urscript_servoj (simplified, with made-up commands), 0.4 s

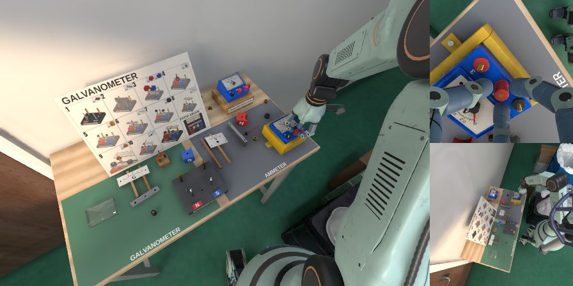R joints 15 25 109 3 40 -155, 441 -118 94, 0 0 -100, -75 66 0, 21, tips 0 -18 146, 16 9 147, -16 10 147. Torso joints 291. Base. Camera 40 205 677, 53 -3 -85, -7 -100 0
servoj([0.2545, 0.4314, 1.9022, 0.0451, 0.6955, -2.7067])
rq_move(217)
set_thumb([0.000, -0.018, 0.146])
set_index([0.016, 0.009, 0.147])
set_middle([-0.016, 0.010, 0.147])
set_torso([0.291])
set_base([0.000, 0.000, 0.0000])

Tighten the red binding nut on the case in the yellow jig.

servoj([0.2537, 0.4388, 1.9037, 0.0443, 0.6868, -2.9173])
rq_move(255)
set_thumb([0.000, -0.010, 0.143])
set_index([0.005, 0.003, 0.142])
set_middle([-0.005, 0.003, 0.142])
